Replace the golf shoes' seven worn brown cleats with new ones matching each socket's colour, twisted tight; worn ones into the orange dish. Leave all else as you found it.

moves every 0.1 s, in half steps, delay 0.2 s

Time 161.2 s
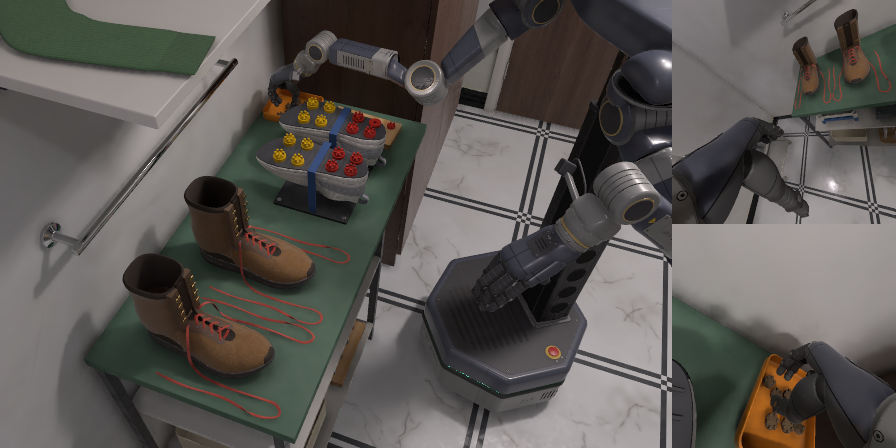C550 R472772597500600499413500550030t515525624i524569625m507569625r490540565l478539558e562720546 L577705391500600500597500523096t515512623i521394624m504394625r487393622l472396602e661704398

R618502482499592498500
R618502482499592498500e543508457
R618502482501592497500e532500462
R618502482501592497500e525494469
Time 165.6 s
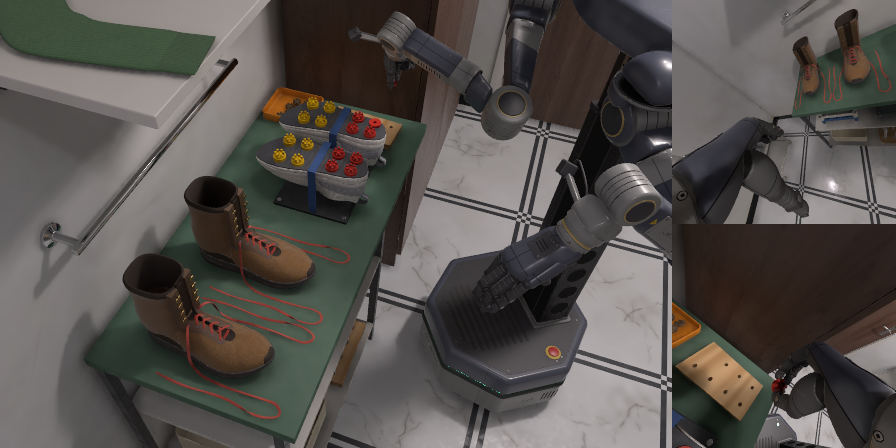C550 R542737575500600500518500598016t515531624i523561625m506561625r490542556l478542551e596705502 L577705391500600500597500523096t515512623i521394624m504394625r487393622l472396602e661704398

R487500466498414501500e559510495
R488500467500416500500e547504495
R486500468500416500500
R486500468500416500500t499517495r500501500
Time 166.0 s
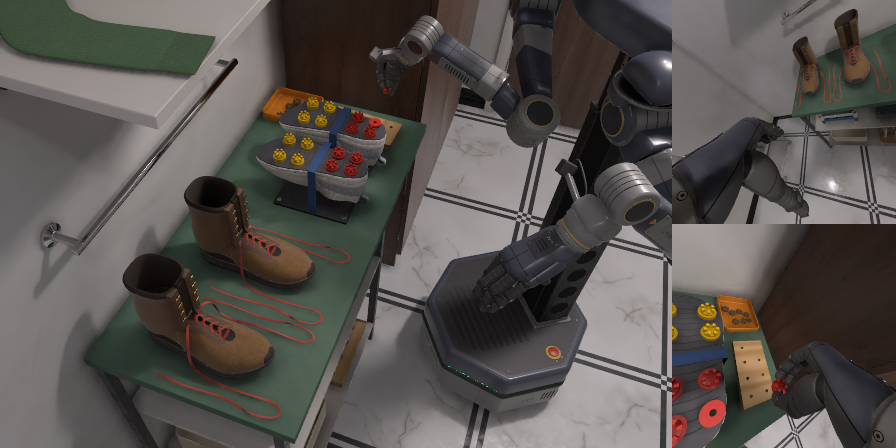C550 R539737567500600500455500590016t515531624i523561625m506561625r490542556l478542551e611709501 L577705391500600500597500523096t515512623i521394624m504394625r487393622l472396602e661704398

R486500468500414500500
R486500468500414500500
R486500468498414501500
R488500467498414501500
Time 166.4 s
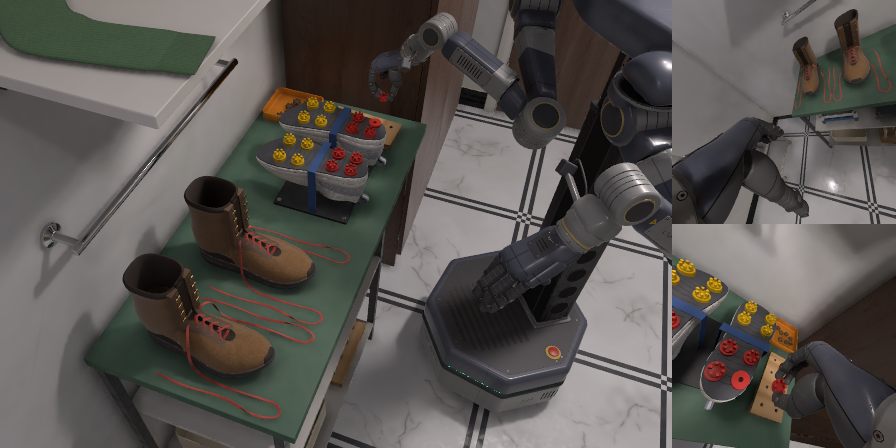C550 R536737559500600500411500545016t514530625i523561625m506561625r490543556l478542551e614711501 L577705391500600500597500523096t515512623i521394624m504394625r487393622l472396602e661704398

R488500467500414500500e437506518
R485502467499416498500e428492514
R487506470497422499500e431494519
R492520481498446501500e462508518
